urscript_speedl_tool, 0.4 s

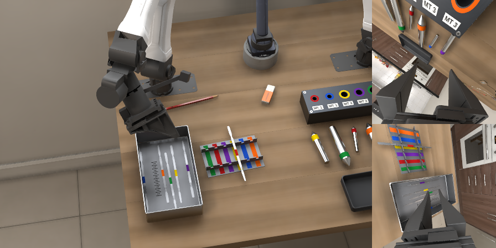R -66 1234 869, 44 74 -52, 15 -63 -77, 22. L 547 1255 966, -19 73 -65, 87 43 23, 75. Camera 1363, -3 81 59, 100 3 0

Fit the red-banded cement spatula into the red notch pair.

speedl(in_tool([0.081, 0.005, 0.045, 0.19, -0.01, -0.66]), a=5) # right
rq_move(180) # right
speedl(in_tool([0.000, 0.000, 0.000, 0.00, 0.00, 0.00]), a=5) # left
rq_move(0) # left
